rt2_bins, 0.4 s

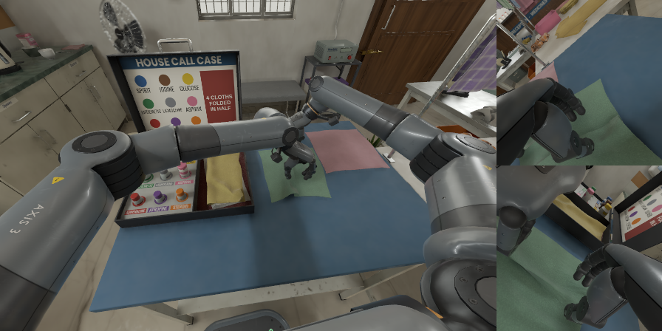R 633 -274 45, 0 1 -100, 12 99 1, 39, tips 17 19 124, 26 75 124, 6 75 124, -13 40 67. L 491 -256 42, -1 -1 -100, 11 99 -1, 39, tips 17 -19 124, 26 -74 125, 6 -75 125, -13 -40 67. Base. Head -11 46. Camera 129 -17 500, 68 -14 -72, -20 -98 0

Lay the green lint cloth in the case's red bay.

0 127 128 128 128 128 128 151 128 128 128 128 128 128 128 128 128 128 128 128 129 128 128 128 128 128 151 128 128 128 128 128 128 128 128 128 128 128 128 128 128 128 128 128
